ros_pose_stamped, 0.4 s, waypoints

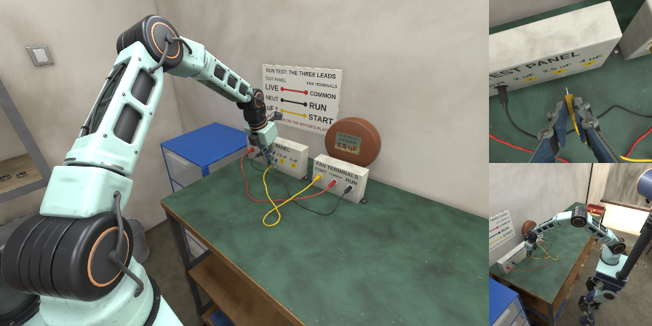R 669 202 85, 33 -1 -94, 0 -100 1, 13. Base. Camera 47 -326 558, 58 64 -50, 71 -70 -7
pose: {position: {x: 0.6685, y: 0.2016, z: 0.0847}, orientation: {x: 0.986, y: 0.000, z: 0.169, w: 0.007}}
gripper: {position: 0.0134}
base: {forward: 0.0000, left: 0.0000, turn_left: 0.000}

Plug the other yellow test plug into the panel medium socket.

pose: {position: {x: 0.6889, y: 0.2062, z: 0.0719}, orientation: {x: 0.985, y: 0.004, z: 0.171, w: 0.003}}
gripper: {position: 0.0000}
